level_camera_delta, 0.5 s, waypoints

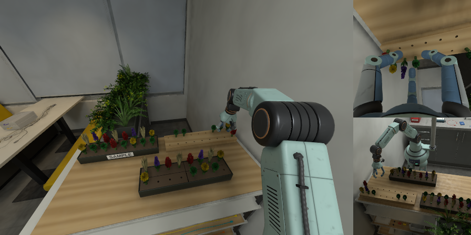R 301 469 603, 2 97 24, -84 -11 53, 47, tips 0 -31 146, 27 16 147, -28 16 147. Base. Camera 660, 0 54 84, 100 0 0

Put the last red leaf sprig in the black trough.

R619523580508511500500t500500500i500500500m500500500 B500500500
